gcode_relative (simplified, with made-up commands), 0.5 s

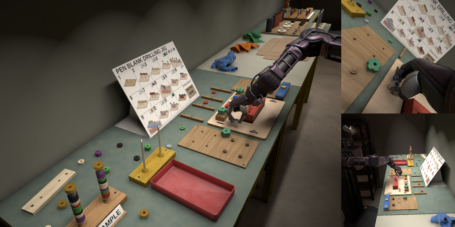R 483 122 33, -1 1 -100, 95 30 0, 16, tips 12 25 104, 20 53 105, 5 54 105, -8 35 47, -18 35 42. Base. Camera -35 866 588, 67 -54 -51, -65 -76 -5

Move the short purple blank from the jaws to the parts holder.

G91 G1 X3.2 Y-32.1 Z68.3 A-0.3 B0.0 C-10.3 S31.1
M100 (thumb) 0.0 -2.8 0.1
M100 (index) -0.1 3.5 0.0
M100 (middle) 0.0 3.4 -0.1
M100 (ring) 0.1 -1.1 5.2
M100 (little) -0.4 -1.7 4.7
